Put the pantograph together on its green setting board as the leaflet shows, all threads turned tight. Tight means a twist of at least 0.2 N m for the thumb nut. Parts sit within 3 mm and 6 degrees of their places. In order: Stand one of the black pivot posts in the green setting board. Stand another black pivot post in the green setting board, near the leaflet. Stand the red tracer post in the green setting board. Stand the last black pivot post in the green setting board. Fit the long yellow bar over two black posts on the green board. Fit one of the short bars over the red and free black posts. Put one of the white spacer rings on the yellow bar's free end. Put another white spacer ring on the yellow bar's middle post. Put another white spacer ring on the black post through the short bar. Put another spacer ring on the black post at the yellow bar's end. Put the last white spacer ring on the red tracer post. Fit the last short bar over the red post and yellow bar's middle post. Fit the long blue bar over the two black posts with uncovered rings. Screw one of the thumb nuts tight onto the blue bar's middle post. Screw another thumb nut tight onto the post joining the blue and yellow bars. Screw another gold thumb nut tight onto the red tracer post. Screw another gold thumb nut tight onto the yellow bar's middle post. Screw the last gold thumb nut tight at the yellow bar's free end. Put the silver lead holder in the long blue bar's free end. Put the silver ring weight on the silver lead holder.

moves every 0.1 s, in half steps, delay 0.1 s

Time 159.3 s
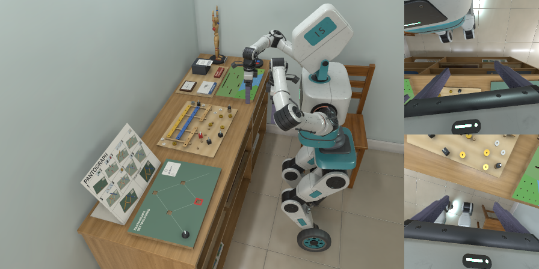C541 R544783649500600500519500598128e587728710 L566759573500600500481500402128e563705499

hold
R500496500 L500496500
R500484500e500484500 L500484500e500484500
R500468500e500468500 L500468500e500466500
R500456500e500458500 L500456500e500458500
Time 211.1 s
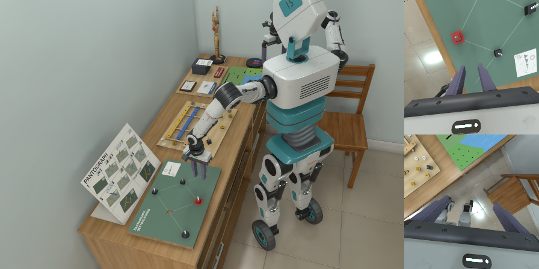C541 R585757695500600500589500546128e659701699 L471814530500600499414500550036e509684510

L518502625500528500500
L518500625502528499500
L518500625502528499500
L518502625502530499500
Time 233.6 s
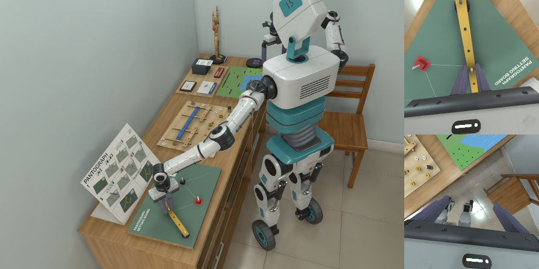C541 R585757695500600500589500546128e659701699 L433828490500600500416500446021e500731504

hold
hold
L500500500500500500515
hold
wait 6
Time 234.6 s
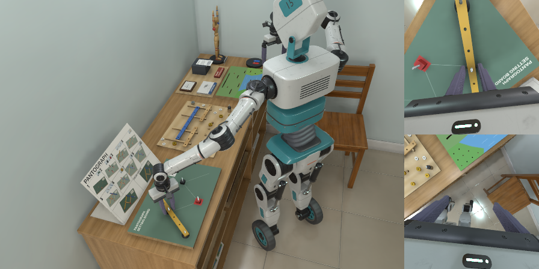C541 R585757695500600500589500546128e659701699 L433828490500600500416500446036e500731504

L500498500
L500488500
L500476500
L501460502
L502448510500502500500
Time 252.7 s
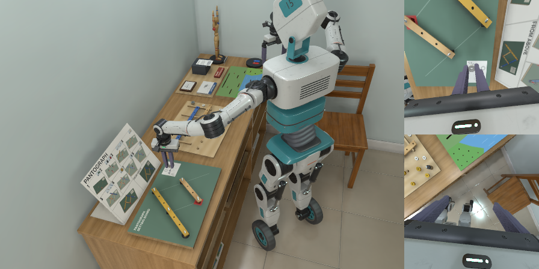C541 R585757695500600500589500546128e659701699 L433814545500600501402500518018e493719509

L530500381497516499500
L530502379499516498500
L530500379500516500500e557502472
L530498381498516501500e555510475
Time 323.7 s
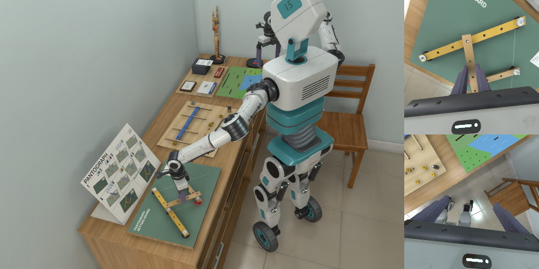C541 R577757693500600500585500553128e650702703 L450818496500600500462500593021e513710494

L500506500
L500508500
L500508500
L500508500
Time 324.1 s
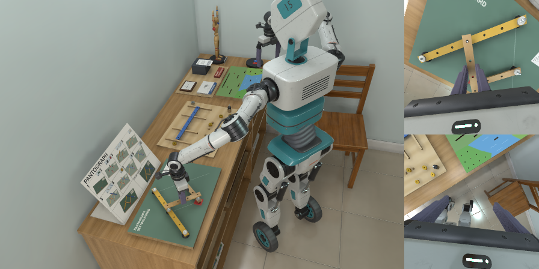C541 R576757693500600500585500553128e650702703 L450820496500600500463500593021e513711494

L500506500
L500506500
L500508500
L499510503
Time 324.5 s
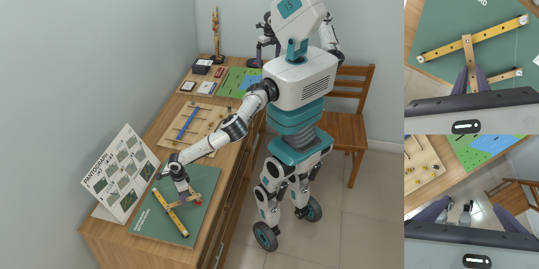C541 R577757693500600500585500553128e650702703 L450821496500600500463500593021e512711494

L500510500
L500508500
L500508500
L500508500
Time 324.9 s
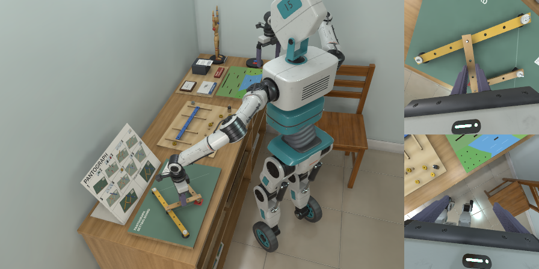C541 R577757693500600500585500553128e650702703 L450823496500600500463500593021e511712495

L500510500
L500510500
L500508500
hold
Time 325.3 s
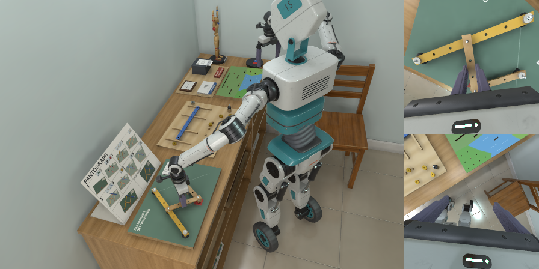C541 R577757693500600500585500553128e650702703 L450825496500600500463500593021e511713495

hold
hold
L500500500
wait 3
L500500500500500500515
hold
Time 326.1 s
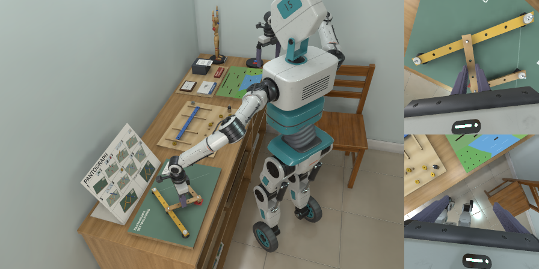C541 R577757693500600500585500553128e650702703 L450825496500600500463500593021e510713495

hold
hold
L500498500
L500488500
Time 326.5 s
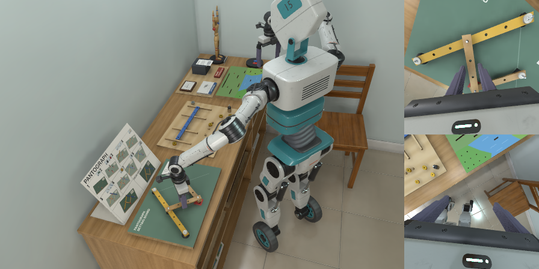C541 R577757693500600500585500553128e650702703 L450825496500600500463500593036e511713495

L502476504
L501462513
L500458526502496499500
L501466549501492497500
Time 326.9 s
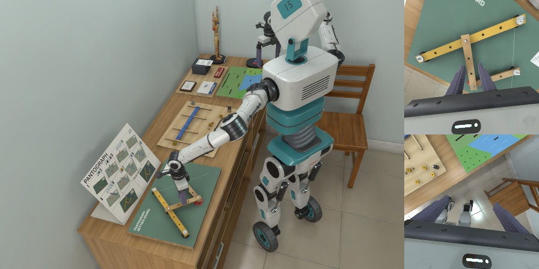C541 R577757693500600500585500553128e650702703 L450819498500600500463500593036e512710495

L499478576499488498500e490482508
L500490600500486500500
L501498617500484500500
L502500623502482499500
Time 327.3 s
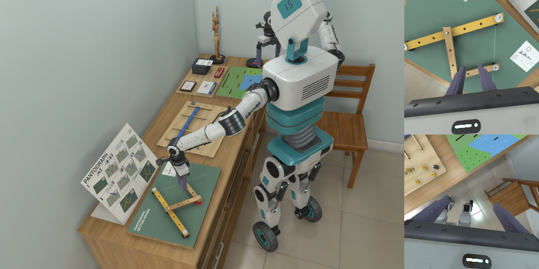C541 R577757693500600500585500553128e650702703 L450815517500600500454500589036e510705497

L501500626502480499500e454508526
L501500626500480500500e451518527
L501502626500482500500e448524531
L501502626502482499500
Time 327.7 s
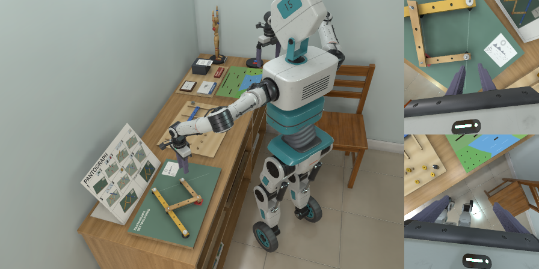C541 R577757693500600500585500553128e650702703 L450815545500600500442500581036e500706503

L501500626502482499500
L501500627500480500500
L501500627500480500500
L501500626500482500500
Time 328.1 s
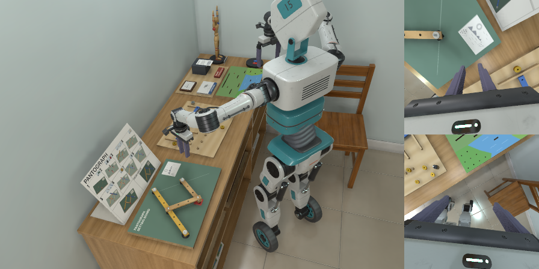C541 R577757693500600500585500553128e650702703 L451815576501600500429501571036e483717516

L499500626503482501500
L499500626503482501500
L501500626500482500500
L501500626500480500500
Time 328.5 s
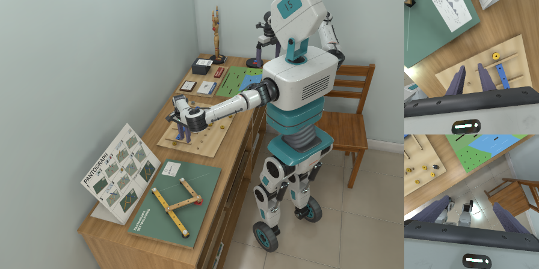C541 R577757693500600500585500553128e650702703 L451815601501600500421500562036e475726529

L501500626501482502500e470536606
L501500626501482502500
L501498626501482502500
L501500621500482500500
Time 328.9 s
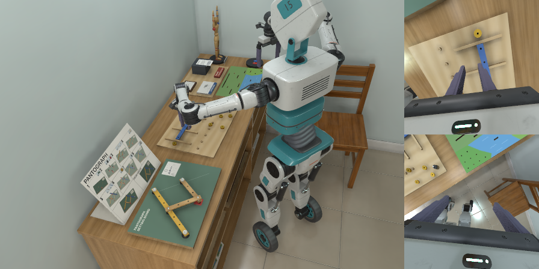C541 R577757693500600500585500553128e650702703 L451815629501600500413500550036e468735553

L500500613501484502500
L500504593503488501500
L501508569503490501500
L500512541
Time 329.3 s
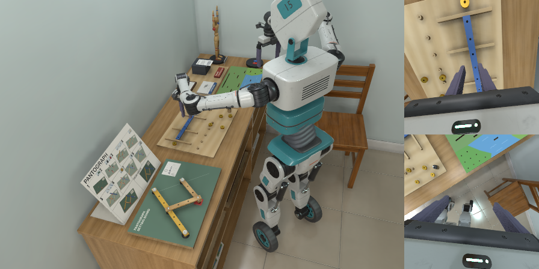C541 R577757693500600500585500553128e650702703 L451815652501600500408501539036e469740577

L500514520501498502500
L499512507
L499510503
hold
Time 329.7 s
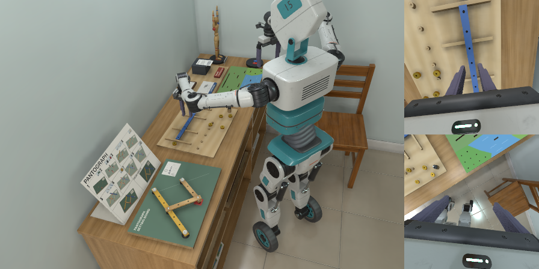C541 R576757693500600500585500553128e650702703 L451818656500600500407500538036e471742584

hold
hold
L499512498
L499526498500498500500
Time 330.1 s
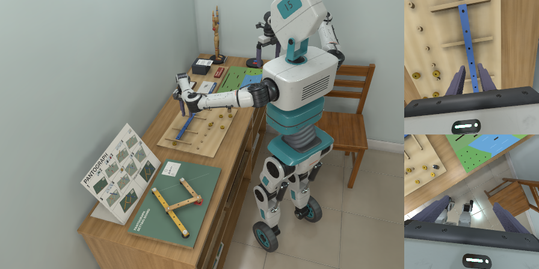C541 R577757693500600500585500553128e650702703 L451818656500600501407500538036e471742584

L500538500
L500542500
L499538498
L500528500
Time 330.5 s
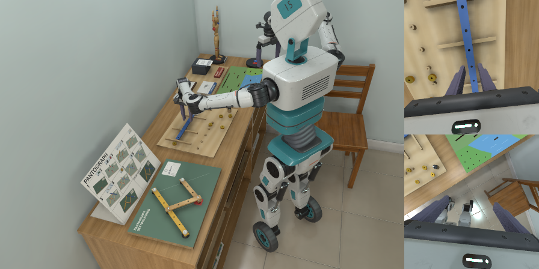C541 R577757693500600500585500553128e650702703 L451828656500600500407500537036e472745585

L500518500
L500510500
L500504500
hold
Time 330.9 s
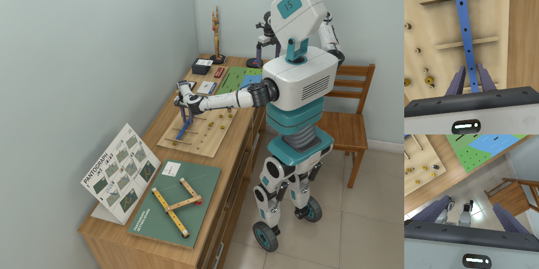C541 R577757693500600500585500553128e650702703 L451830656500600500407500537036e473747586

L500500500500500500480
hold
hold
hold
hold
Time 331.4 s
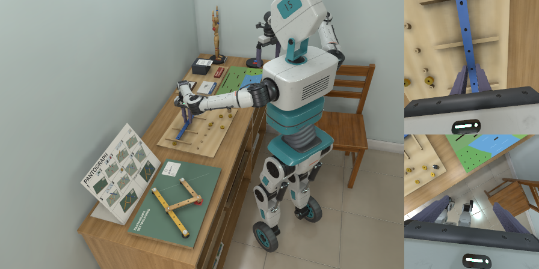C541 R577757693500600500585500553128e650702703 L451831656500600500407500537021e473747586

hold
hold
L500500500500500500493
hold
L500500500500500500504
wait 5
L500488500
L499474498
L499458487500502500500
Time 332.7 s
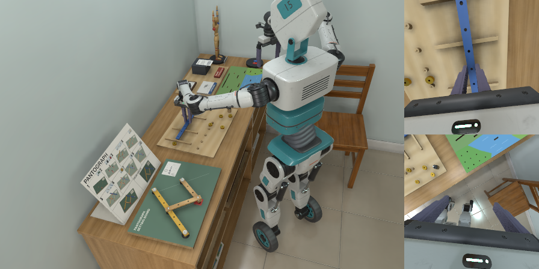C541 R576757693500600500585500553128e650702703 L451829656500600501407500537021e473746585

L500448474498506501500
L498444449500510500500
L497450425499514498500
L497466399499518498500
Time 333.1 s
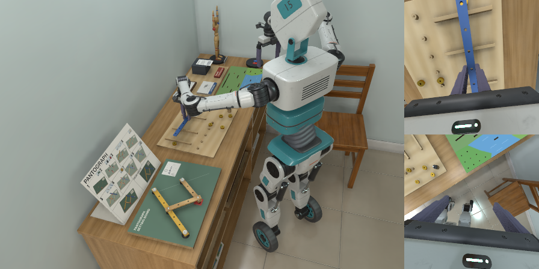C541 R577757693500600500585500553128e650702703 L451817647499600501409499542021e469742577

L498484382499522498500
L497496373499524498500
L496500372497526499500
L496500372497526499500
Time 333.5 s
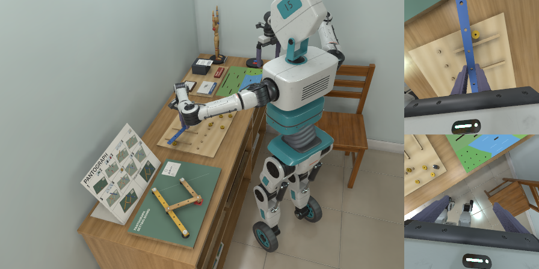C541 R576757693500600500585500553128e650702703 L450814618499600500419499559021e469734546

L496500372499524498500
L496500372499524498500
L497500373499524498500
L497500373500524500500
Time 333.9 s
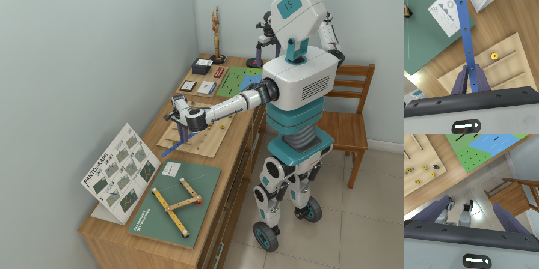C541 R576757693500600500585500553128e650702703 L449814593500600500431499572021e475726529

L496500372498524501500e557448424
L496500372498524501500
L497500373499524498500
L498500375499524498500
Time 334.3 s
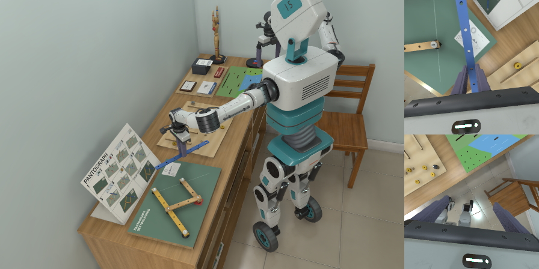C541 R577757693500600500585500553128e650702703 L448814561499600500447499585021e490711509

L495500380500522500500e553472461
L496502398498520501500
L496506419498516501500
L498514449497510499500
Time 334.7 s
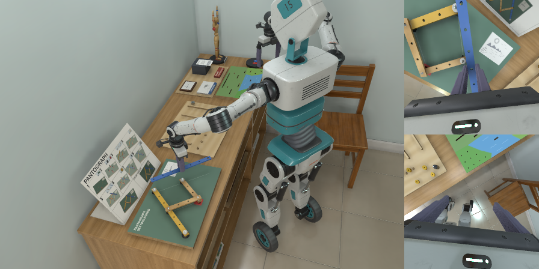C541 R577757693500600500585500553128e650702703 L447814540499600500459499591021e498707503

L499518472500506500500
L500516489
L499510498
L500506500
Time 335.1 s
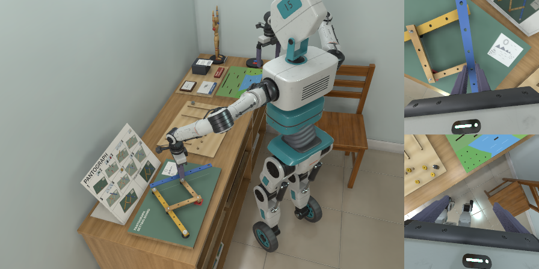C541 R577757693500600500585500553128e650702703 L447818535499600501463499593021e500707502

L500502500
hold
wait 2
L500504500
L500506500
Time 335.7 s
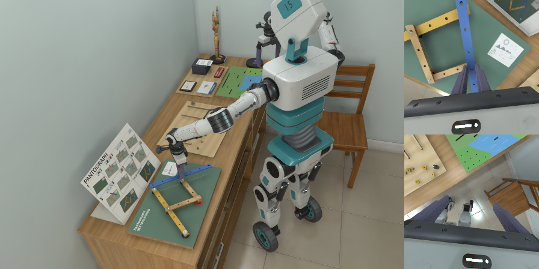C541 R577757693500600500585500553128e650702703 L447818535499600500463499593021e500707503

L500506500
L500506500
L500508500
L500508500499502498500
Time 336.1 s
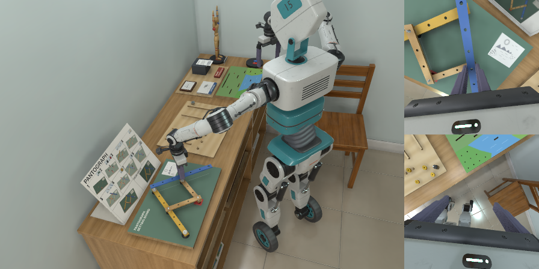C541 R577757693500600500585500553128e650702703 L447820535499600500463499593021e499707503

L500508500
L500508500
L500508500
L500508500
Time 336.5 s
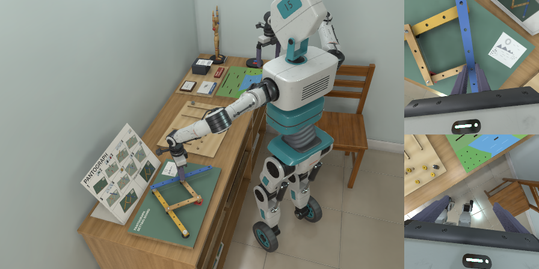C541 R576757693500600500585500553128e650702703 L447822535500600500463500593021e497708504

L502510499
L502510499
L502510499
L500510500
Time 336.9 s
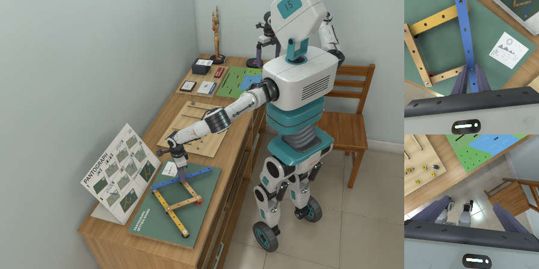C541 R576757693500600500585500553128e650702703 L447824535500600500463500593021e497709505

L498508501
L498508501
hold
L500500500
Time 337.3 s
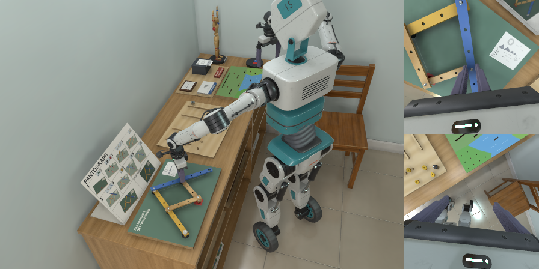C541 R577757693500600500585500553128e650702703 L447825535500600500463500593021e496709505

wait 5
L500500500500500500517
hold
hold
hold
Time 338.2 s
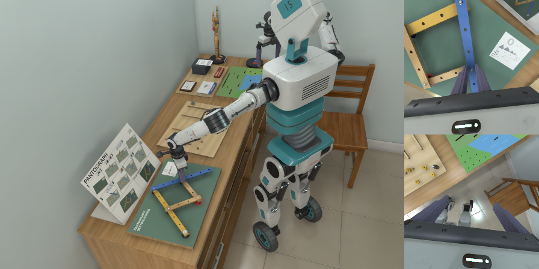C541 R577757693500600500585500553128e650702703 L447825535500600500463500593021e496709505

hold
L500492500
L500482500
L500468504500498500500
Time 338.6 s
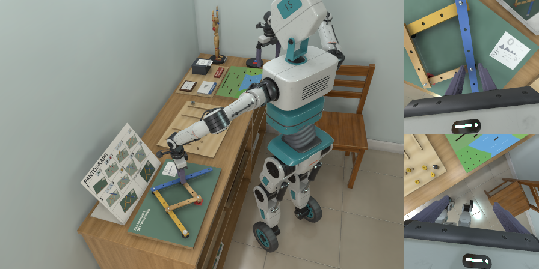C541 R576757693500600500585500553128e650702703 L447825535500600500463500593038e496709505

L497456514500494500500
L494460537500488500500
L487472562500482500500
L482484588500474500500
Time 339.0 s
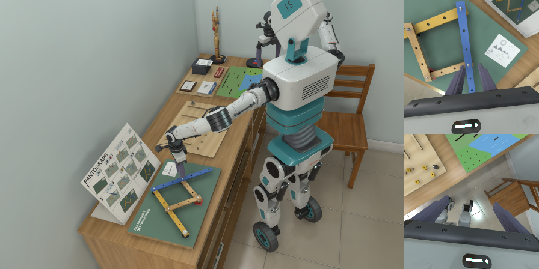C541 R577757693500600500585500553128e650702703 L446816541500600500457500590038e496707505

L478494607499466498500e448536537
L476500619500464500500e441550546
L474500624500462500500
L475500626500460500500
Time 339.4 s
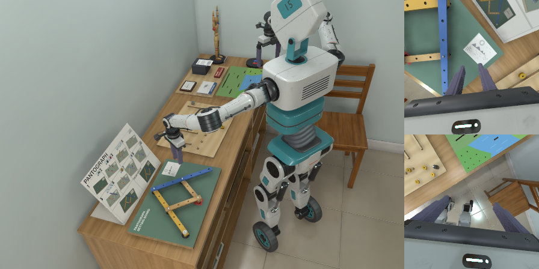C541 R576757693500600500585500553128e650702703 L441814565500600500436500577038e484716515

L476502625500460500500
L476500623501462502500
L475500621501464502500
L479502606501468502500
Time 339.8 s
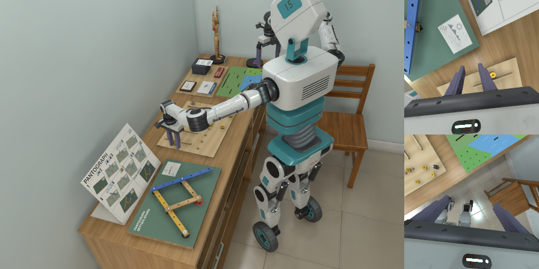C541 R576757693500600500585500553128e650702703 L436814592501600500416500554038e473728534

L484504585501474502500
L487508557501482502500
L492514534500490500500
L497514514500496500500
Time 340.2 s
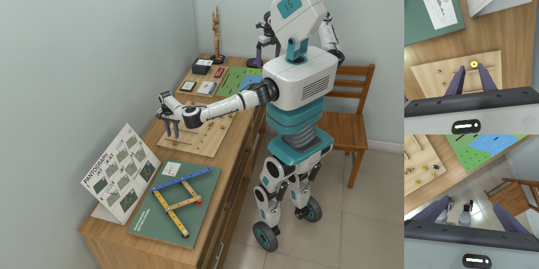C541 R577757693500600500585500553128e650702703 L433815608500600500408500539038e470733544

L500512504
hold
hold
hold
